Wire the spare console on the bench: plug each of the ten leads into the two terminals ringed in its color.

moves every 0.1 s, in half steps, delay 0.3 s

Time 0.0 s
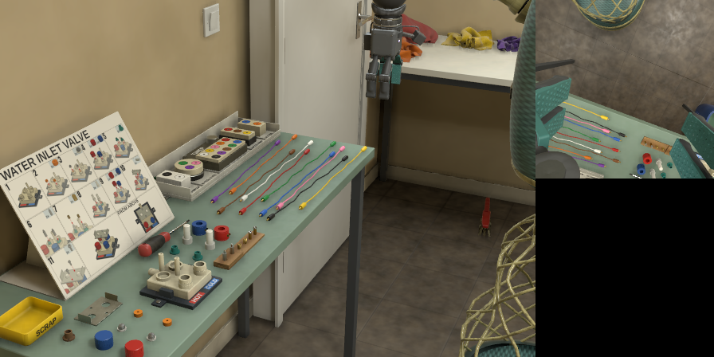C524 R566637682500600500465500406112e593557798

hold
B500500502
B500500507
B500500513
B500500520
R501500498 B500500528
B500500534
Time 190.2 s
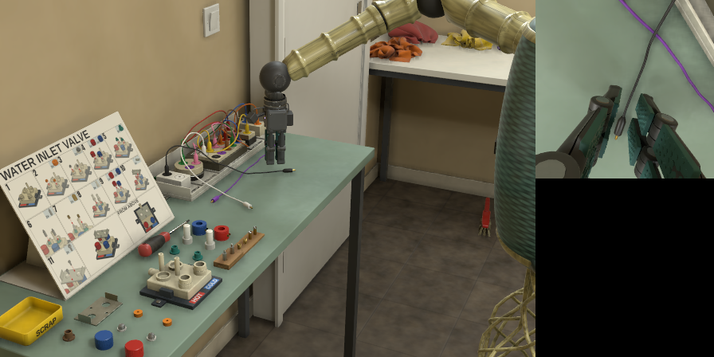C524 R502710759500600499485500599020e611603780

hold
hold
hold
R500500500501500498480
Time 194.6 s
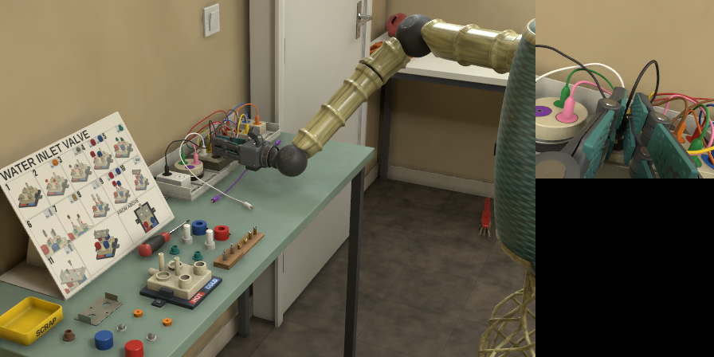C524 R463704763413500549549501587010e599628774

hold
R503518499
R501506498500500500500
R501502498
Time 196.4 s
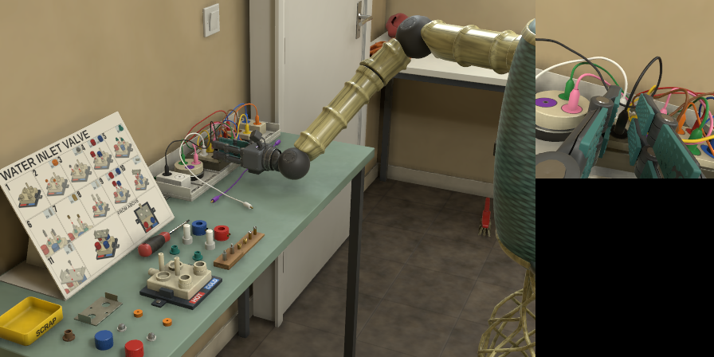C524 R465705762413501549549500587020e600629774

R506492445467514453500
R505494447465514453500
R505494447465514453500
R504496444465514453500
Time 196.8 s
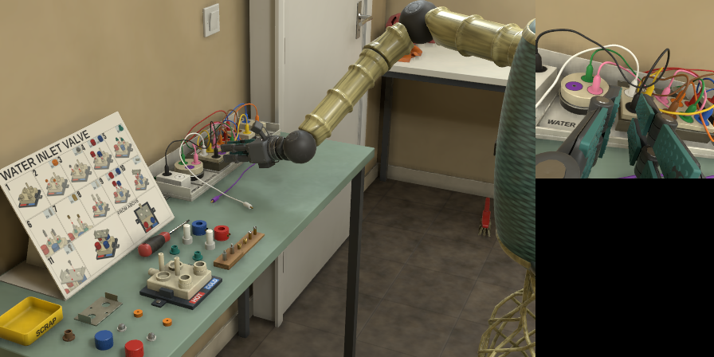C524 R472703749422532553556501583020e601619775

R504498444464514455500
R507502441462514456500
R507502441459514457500
R506506439459514457500
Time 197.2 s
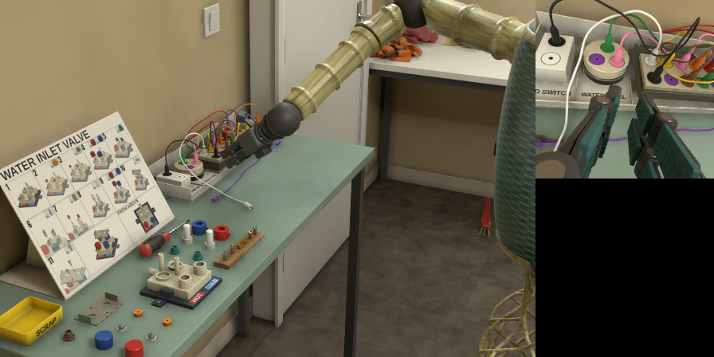C524 R474703738444568547565501576020e595607771

R506510439459516459500
R504514436456516460500
R506516439457516465500
R505524447465512472500
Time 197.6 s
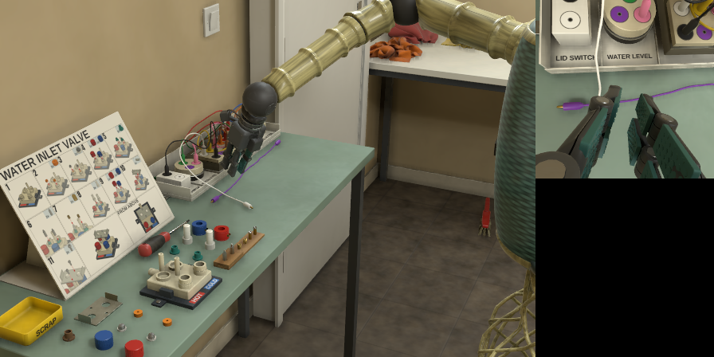C524 R475704726473592529572500569020e589604765

R503528459475508479500
R502520475487504489500
hold
hold
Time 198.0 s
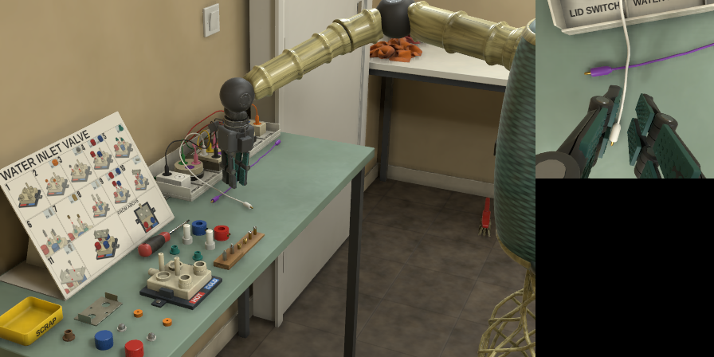C524 R477708714497600504579500561020e583612761

hold
R518522489500496500500
R534542480500494500500
R529546482500494500500
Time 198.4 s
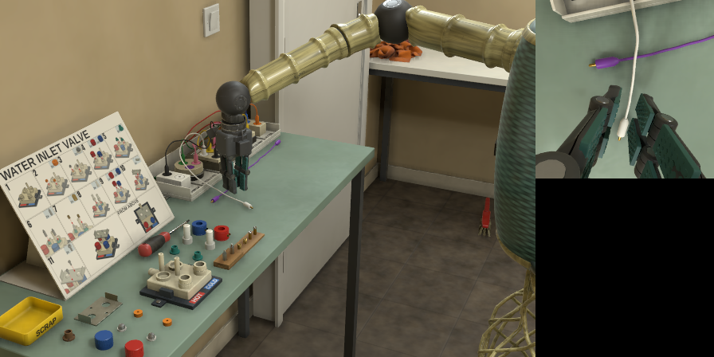C524 R477709712500600500580500560020e581615759

R511536493
R501522496e498518499
R501508498
hold
